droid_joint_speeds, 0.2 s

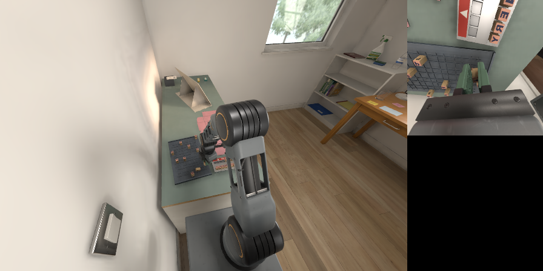R joints -6 29 120 1 31 73, 447 42 82, 0 0 -100, -92 -38 0, 14. Torso joints 517. Base. Head -11 46. Camera 19 150 746, 68 -14 -72, -20 -98 0

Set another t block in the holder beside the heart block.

[0.14, -0.01, -0.02, -0.08, 0.02, -1.88, 0.91, 0.000, 0.000, 0.000, 0.00, 0.00, 0.00]
